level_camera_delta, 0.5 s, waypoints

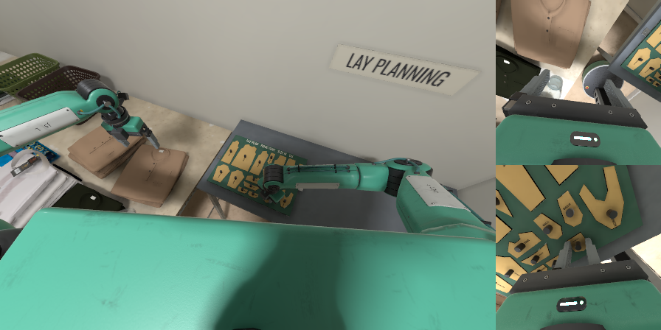R 92 720 261, 1 100 1, 66 0 -75, 28. L -405 497 392, 0 100 0, 100 0 -7, 110. Base. Camera 747, 0 86 52, 100 0 0

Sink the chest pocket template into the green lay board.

R527454500500496500507 L500500500 B500500500
